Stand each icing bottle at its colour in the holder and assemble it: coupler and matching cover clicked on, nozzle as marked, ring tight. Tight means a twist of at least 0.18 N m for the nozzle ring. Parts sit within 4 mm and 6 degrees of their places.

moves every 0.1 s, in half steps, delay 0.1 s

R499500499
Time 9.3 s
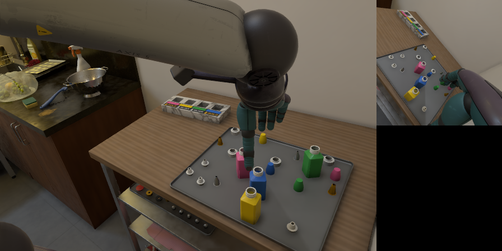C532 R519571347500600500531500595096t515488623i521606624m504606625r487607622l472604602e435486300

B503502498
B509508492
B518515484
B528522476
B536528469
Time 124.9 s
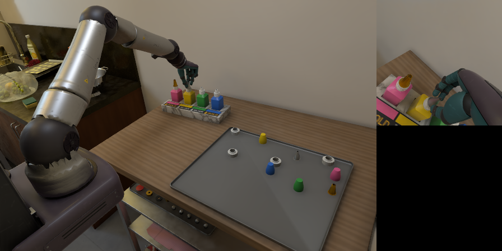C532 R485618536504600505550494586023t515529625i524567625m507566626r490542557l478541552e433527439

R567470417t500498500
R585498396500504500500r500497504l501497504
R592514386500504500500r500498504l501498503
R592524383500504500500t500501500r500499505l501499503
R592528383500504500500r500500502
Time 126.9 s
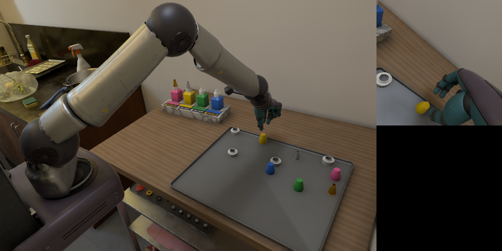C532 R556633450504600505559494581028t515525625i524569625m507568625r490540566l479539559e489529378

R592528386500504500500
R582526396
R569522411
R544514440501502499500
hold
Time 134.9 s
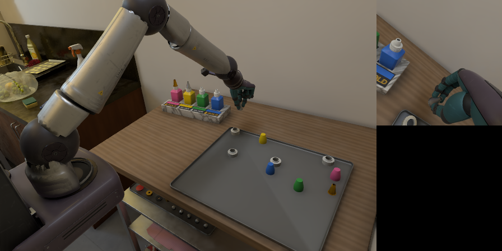C532 R532623485504600505559494580007t515536624i524559625m506557625r490543556l478542551e466518410

R411466617
R411464617
R410466616e405518583
R410468616e409526579
R411472614e415534573
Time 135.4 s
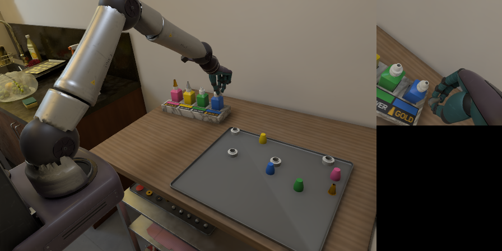C532 R514616509504600504559494580007t515536624i524559625m506557625r490543556l478542550e448520427

R422486603e430540563
R436500583e448542553
R458506551e468532536
R478504526e485518519
Re494510509
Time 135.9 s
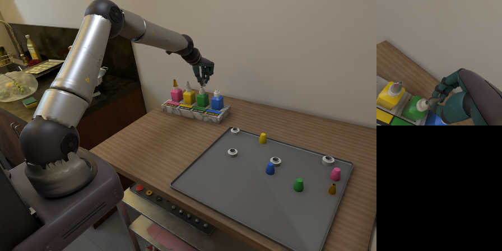C532 R501615527504600504559494580007t515536624i524559625m506557625r490543556l478542550e438526437

hold
hold
hold
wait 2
R503498494
R504498493
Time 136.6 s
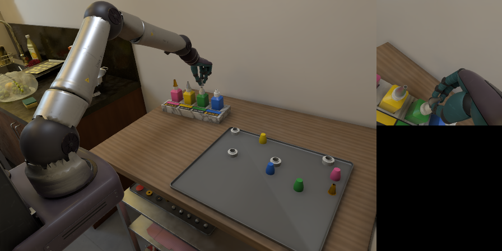C532 R500615528504600504559494580007t515536624i524559625m506557625r490543556l478542550e438526437

Rt500510497i499494498m500497499
hold
hold
R498506493
R496514490
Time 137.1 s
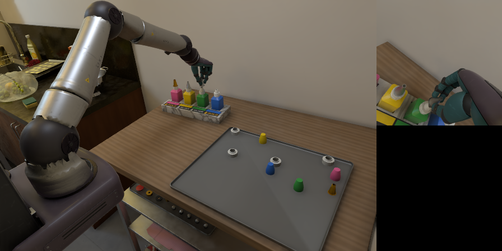C532 R501615527504600504559494580007t514536624i524559625m506558625r490543556l478542550e438526437

R496520490
R497522492501498499500
R499520496
R499518496
R500512497
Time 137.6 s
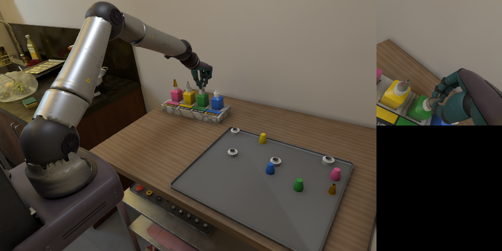C532 R500620526505600505559493581007t514536624i524559625m506558625r490543556l478542550e438527437

hold
hold
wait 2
R501498496t501508498i499495499m500497499
R501496496t500503499i500498499m500499499
R501494496t500499500i500501500m500501500
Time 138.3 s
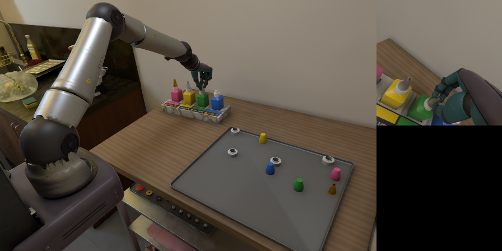C532 R500620526505600505559493581007t514536624i524559625m506558625r490543556l478542550e439527437

R501488496t500497500i500503500m500503500
R506466489t500495500i500505500m500505500
R512444476t501490500i500510500m500511500r500498504l500499504
R532446444500502500500t501492500i500507500m500508500l500499503
R553466412500504500500i499504500r500498507l501498506
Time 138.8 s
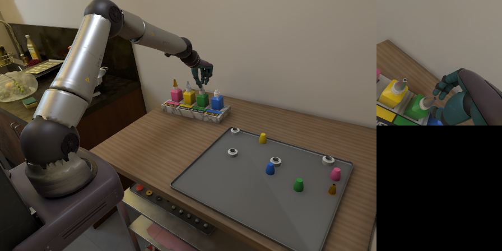C532 R502614523505600505559493581026t514527624i524568625m506568625r490542559l478541553e439522434

R569492386500506500500r500499504l500500503
R575510377501508501500r500500504l500500503
R576520373501508501500r500500502l500500502
R576524373500508500500r500500502
R575524372500508500500r500500502
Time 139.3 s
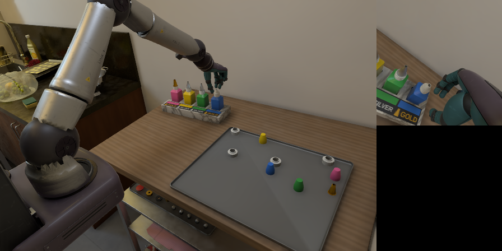C532 R517615500505600505563493578028t515525624i523569625m506569625r490541564l478540558e451514420

R575524372l500500501
R575526372499506501500r500499501
R576526373499506501500
R576524373500508500500l501499501
R576524373501508501500
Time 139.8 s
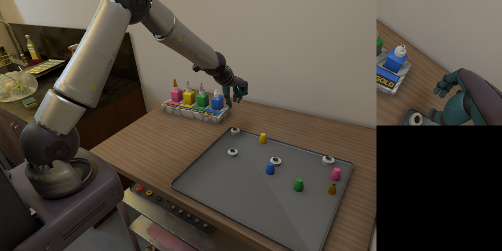C532 R532621475505600504566494575028t515525624i523569625m506569625r490540566l478540559e466513404

R575526372501508501500
R576524373500508500500
R576526373500508500500
R576526373500508500500
R576526373500508500500
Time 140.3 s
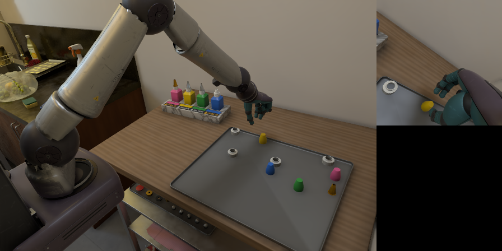C532 R548626449505600504570494571028t515525624i523569625m506569625r490540566l479539559e478516384

R575526372
R575524375500506500500
R575524375501508501500e534540413
R575524375501508501500e530542420
R576524373500508500500
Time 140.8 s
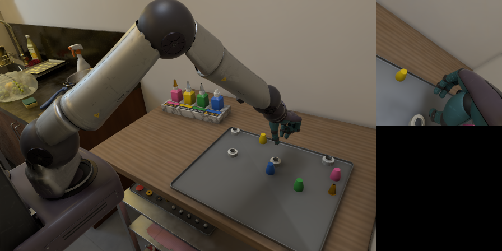C532 R563632424504600504574494567028t515525624i523569625m506569625r490540566l479539559e486524365

R573526373500508500500
R573526373500508500500
R573526373500508500500
R573524376
R565522387501504499500
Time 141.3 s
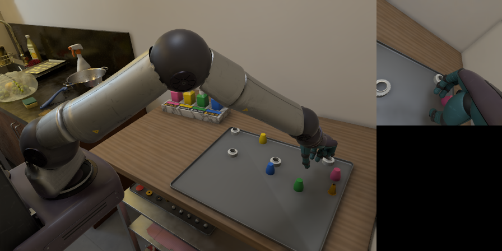C532 R579637399504600504577495563028t515525624i523569625m506569625r490540566l479539559e491534352

R554518404
R534512436
hold
hold
hold
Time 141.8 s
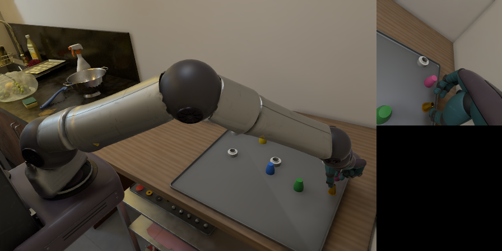C532 R586640386504600504578494563028t515525624i523569625m506569625r490540566l479539559e493542345

hold
hold
hold
R496498501
R494498503
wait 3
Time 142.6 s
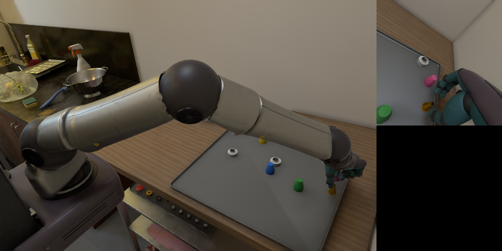C532 R586640386505600504578494563028t515525624i523569625m506569625r490540566l479539559e493542345

hold
R499514499t500505500i500496500m500495500
R500530500
R500540500i500496500m500495500
R500538500t500504500i500495500m500495500
R497530500m500495500
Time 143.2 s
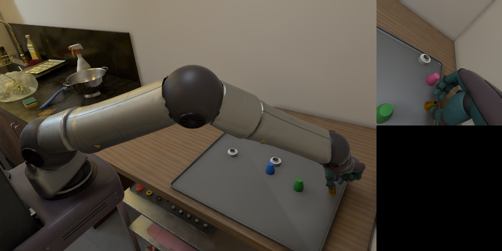C532 R586644386504600504578494563019t515530624i523564625m506564625r490540566l479539559e494546345

R496520499t500504500i500495500m500495500
Rt500504500i500495500m500495500
Rt500504500i500495500m500495500
R497500500t501500500i500499500m500499500
Rt501504499i500498499m500498499
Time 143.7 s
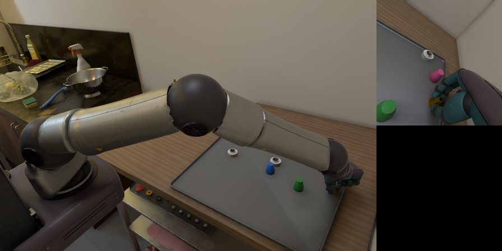C532 R586648386505600504578494563009t515533625i524558626m506557626r490540566l479539559e495548345

Rt501509497i499497498m500497497r500500498l500500498
Rt501512496i499495498m500495497r500500497
R497498503l501500497
R490486516r500500497
R478474534i499494498m499495498r500500497l501501497
R463464564
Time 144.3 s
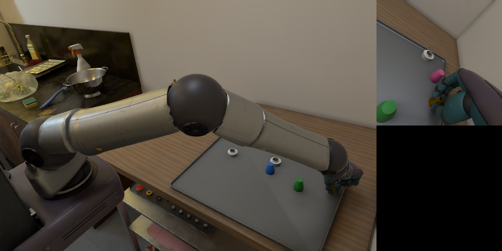C532 R586647388504600504578494563008t515535624i524558625m507557625r491540562l479539556e494546346

R448462591r500500497l500500498
R438462610499498499500l500500498
R434462620500496500500r499500497l500500498
R431464623500494500500
R431464623500494500500
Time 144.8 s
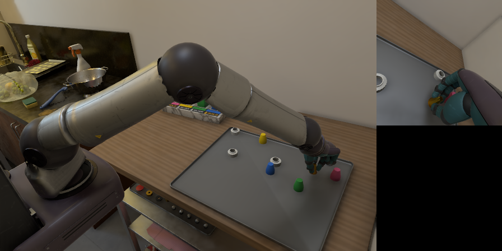C532 R575640407505600504577494564007t515536624i524558625m506556625r490540558l479540553e491534357

R430464624499494501500r500501499l500501499
R430464624
R430464624500496500500
R430464624500494500500r500502499l500501499
R431464623
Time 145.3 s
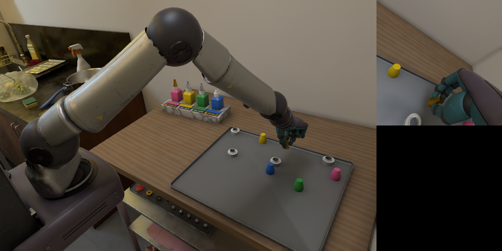C532 R562634432504600504575494566007t515536624i524558625m506556625r490540557l479541552e486524375

R430464624500494500500
R430466624
R430464624500494500500
R431466623
R431464623500494500500
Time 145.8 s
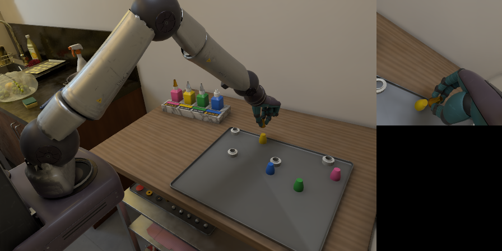C532 R548627457504600504572494569007t515536624i524558625m506556625r490542556l478542551e476517395

R431464623
R432464624501494499500
R432464624
R431464623500494500500
R431464623
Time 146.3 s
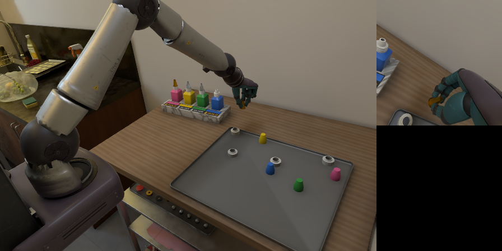C532 R535620482504600504570494571007t515536624i524558625m506556625r490542556l478542551e462516413

R431466623499494499500
R431468623
R432472621501496499500e432534576
R441484607
R450498588
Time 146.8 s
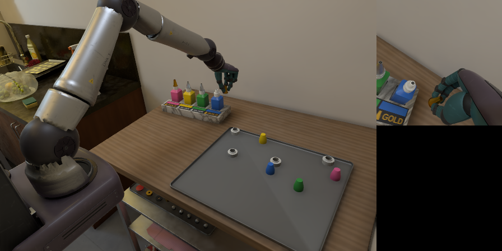C532 R522614507504600504567494574007t515536624i524558625m506556625r490542556l478542551e448521429

R467504554
R482504527
hold
hold
Rt500509497i498493498m501497499r499501499
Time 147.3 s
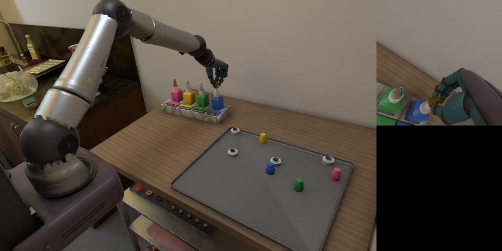C532 R516615517504600505567494574007t515536624i524558625m506556625r490542556l478542551e445525433

R500500497500498500500
hold
hold
R500498497
hold
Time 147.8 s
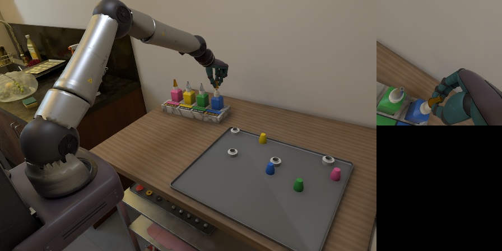C532 R516615517504600504566494574007t514535624i524558625m507557625r490543556l478542551e445525433

hold
R501498496
R503498494
hold
hold
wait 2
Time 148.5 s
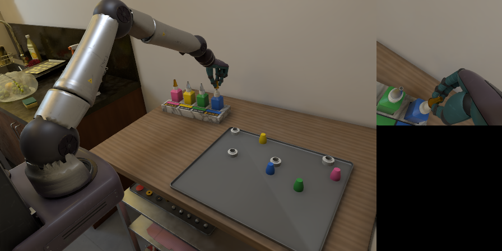C532 R517615517504600504566494574007t514535624i524558625m507557625r490543556l478542551e445525433

R499506496t502510497
R498514493500502500500
R498522493
R499524496
R499522496
R499518496
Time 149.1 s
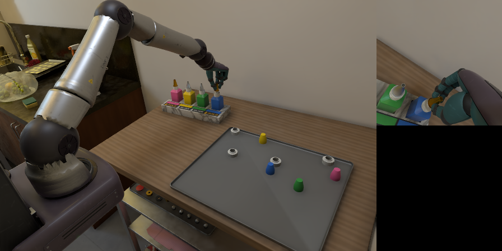C532 R516619516504600504567494574007t514535624i524558625m507557625r490543556l478542551e445526434

R500512497
hold
hold
hold
R500498497t502507498i499495498
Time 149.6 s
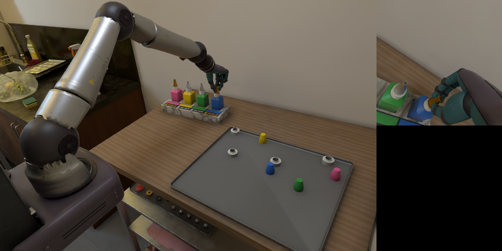C532 R516620516504600504567494574007t515535624i524558625m507557625r490543556l478542551e446527434

R500496497t501503499i500498499m500499499
R500494497t500499500i500501500m500501500
R501488496t500497500i500503500m500504500
R500470494t500495500i500505500m500506500
R500450489499504501500t500493500i500507500m500509500r500499504l500499504
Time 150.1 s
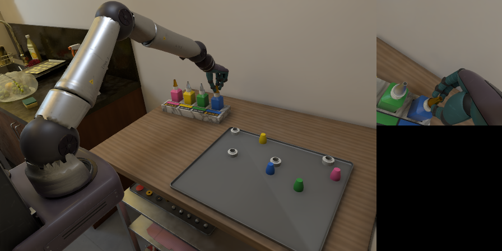C532 R516619516504600504567494574014t515532624i524561625m507560625r490543556l478542551e445526434

R502434466497506503500t500496500i500505500m500506500r500499503l500499503
R505430441496508504500r500498507l501498506
R507440412496510504500r500499503l501499503
R508454397496512504500l500500503
R508464391496510504500r500500502l500500502
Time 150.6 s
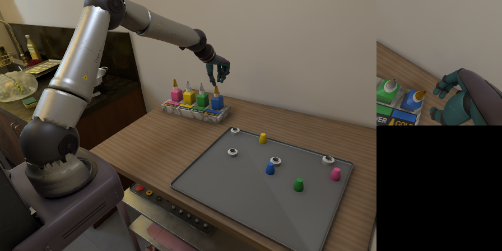C532 R517607504502600502571497570023t515528624i524566625m507566625r490541562l478540557e442515427

R509472399496508504500
R506480428
R501490459497504503500r500500502l501500501
Rr500500502
hold
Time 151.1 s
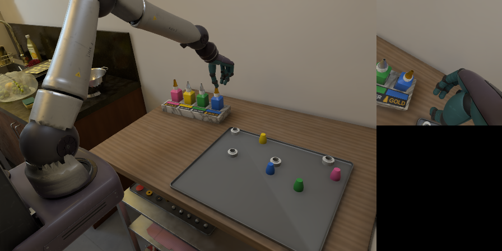C532 R518604491500600500574500567023t515528624i524566625m507566625r490540565l479539559e441509419

R500498497r500500501
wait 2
Rt500496502i499506502m499496498
Rt500484503i498519503m498484486
Rt500470501i494531500m499479470
Rt500467498i495530498m500483459
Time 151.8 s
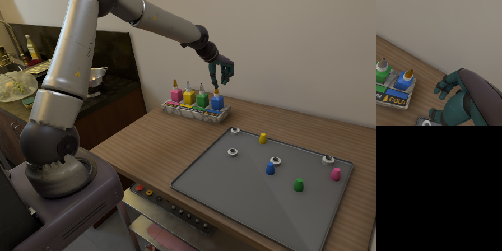C532 R518604491500600500574500567034t515518626i523579628m505555616r490540566l479540559e441509420

Rt500475496i494521495m501492468
Rm501500482
Rm501500492
hold
Rm500500498
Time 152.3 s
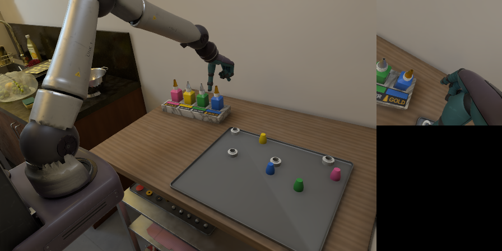C532 R518603491500600500574500567069t515488623i516602625m506544576r490540566l479540559e441509420

hold
hold
R501504476t500517501i499489500
R504512453500498500500
R505530424t501515501i500490500
R507548404500496500500t500513500i500490500
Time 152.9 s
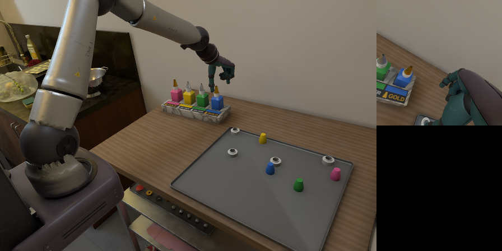C532 R519605486500600500574500567048t515504624i515591625m506544575r490540566l479540559e443507416

R507562392t500507500i500490500
R507570387501496501500t500506500i500496500
R507572387501494501500i500496500
R507572387t500504500i500497500m500500499
R507572387500494500500t500501500i500497500m500500499
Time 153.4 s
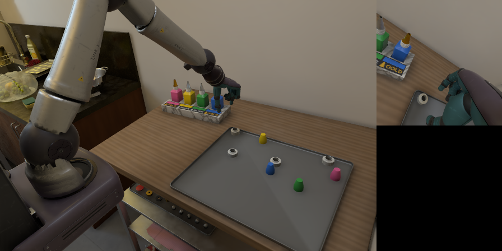C532 R520619464500600500572500570034t515513624i515581626m506544574r490540566l479540559e456505402

R506574388t500504500i500496500
R506578394500496500500t500499500i500501500m500500501
R504584404500496500500i500501500m500500501
R503584425
R502576446
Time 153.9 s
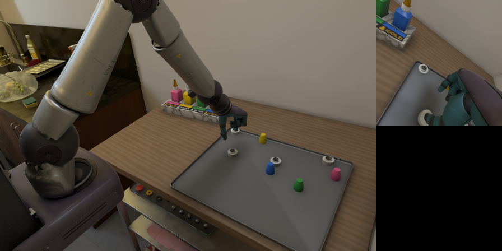C532 R522636444500600499570501572034t515513624i515580626m506544575r490540566l479540559e473511384

R501552470503498500500
R500528486
hold
R497502497500500500500
hold
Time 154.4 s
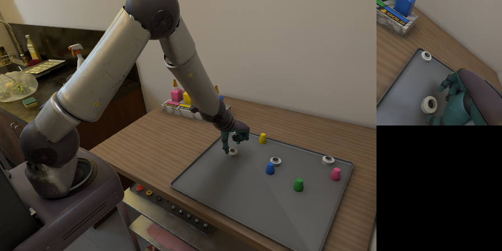C532 R522642440500600500569500572034t515513624i515580626m506544575r490540566l479540559e479516379

hold
R499512499t500505500i500495500
R500524500
R500532500t500505500i500495500
R500530500t500504500i500494500
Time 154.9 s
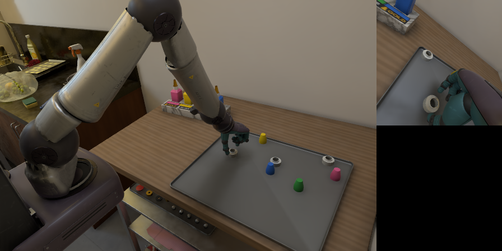C532 R522646440500600500569500572027t515518624i515576626m506544575r490540566l479540559e481518380

R497524500t500504500i500494500
R499516499t500504500i500494500
Rt500504500i500494500
Rt500504500i500494500
Rt500502499i500496499
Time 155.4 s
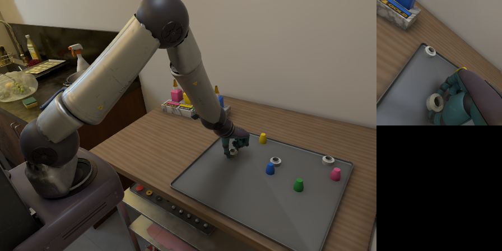C532 R522649440500600500569500572020t515522625i515569626m506544575r490540566l479540559e483521380

Rt500507499i501492498m500500498r500500499l500500499
Rt501513497i502487496m500500497r500500497l500500497
Rt501515497i502486496m500500497
Rt501516497i502486496m500500497r500500497
Rm500500497r500500497l501501498
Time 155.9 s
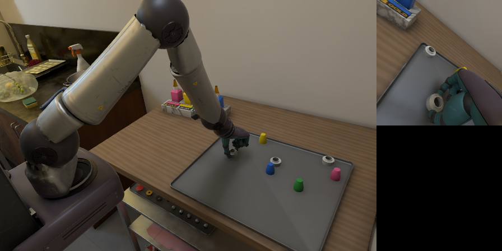C532 R522649440500600500569500572018t515523624i515567625m506544571r490540563l478540556e483521380

R497500500m500500497l501501498
R496500501i502486496m500500497r500500497l501501498
hold
Rm500500497r500501497l500500498
hold
